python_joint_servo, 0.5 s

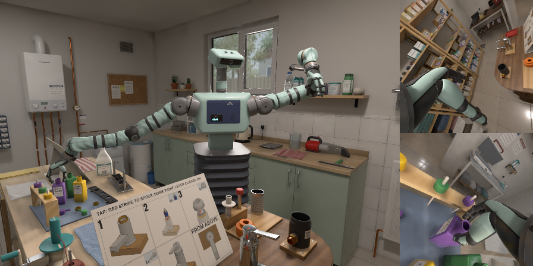R joints 1 56 53 37 39 -60 27, 161 -865 134, 0 0 -100, 24 -97 0, 38, tips 13 14 105, 18 64 105, 4 65 105. L joints -7 104 50 118 137 -108 72, 318 365 561, 0 0 -100, -100 0 0, 81, tips 13 10 103, 18 -89 104, 3 -90 105. Torso joints 455. Base. Camera 1360 -246 571, -98 9 -17, 9 100 -1
right.servo_j([0.024, 0.983, 0.917, 0.641, 0.677, -1.043, 0.465])
right.gripper.move(0.038)
right.move_thumb(0.013, 0.014, 0.105)
right.move_index(0.018, 0.064, 0.105)
right.move_middle(0.004, 0.065, 0.105)
left.servo_j([-0.124, 1.811, 0.877, 2.067, 2.394, -1.893, 1.253])
left.gripper.move(0.081)
left.move_thumb(0.013, 0.010, 0.103)
left.move_index(0.018, -0.089, 0.104)
left.move_middle(0.003, -0.090, 0.105)
torso.move(0.455)
base.move(0.000, 0.000, 0.000)

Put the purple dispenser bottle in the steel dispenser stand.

right.servo_j([0.024, 0.983, 0.917, 0.642, 0.677, -1.043, 0.466])
right.gripper.move(0.004)
right.move_thumb(0.013, 0.028, 0.105)
right.move_index(0.018, 0.052, 0.105)
right.move_middle(0.004, 0.052, 0.105)
